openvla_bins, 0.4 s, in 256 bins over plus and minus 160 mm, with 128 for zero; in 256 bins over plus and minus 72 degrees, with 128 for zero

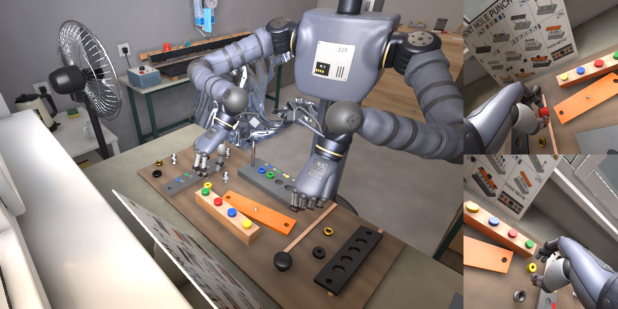R -60 49 836, -1 84 55, -76 35 -54, 32, tips 15 24 124, 24 70 126, 7 70 125, -10 40 66, -22 39 59. L 163 115 667, 1 69 73, 57 -60 56, 8, tips 15 -31 124, 15 -65 125, 7 -44 65, -10 -42 57, -22 -41 52. Base. Camera 596, -1 -82 -57

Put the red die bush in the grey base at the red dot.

128 128 128 128 128 128 83 128 128 128 128 128 128 128 128 128 128 128 128 128 128 128 162 127 142 108 144 117 0 129 124 127 128 132 127 128 128 127 128 127 127 128 127 127 128 128 128
